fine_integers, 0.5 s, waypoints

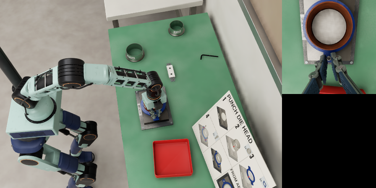R 562 -23 70, 0 1 -100, 93 36 0, 12. Base. Camera 561 -768 1446, -4 53 -85, 100 -5 -8
56195,-2290,6991,-17768,-25856,-68,1204,0,0,0

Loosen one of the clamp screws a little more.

56193,-2287,6983,-16413,-26737,-74,690,2,0,0
